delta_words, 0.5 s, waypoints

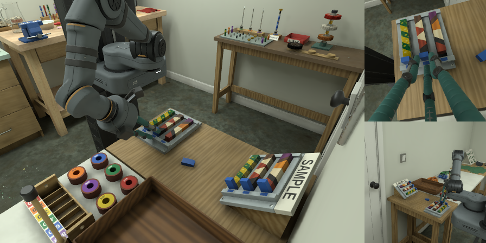R -109 483 599, 45 74 50, 89 -35 -28, 24. Base. Camera 531, -1 59 80, 100 1 0

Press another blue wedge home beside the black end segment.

R down 13 close 24 B500500500
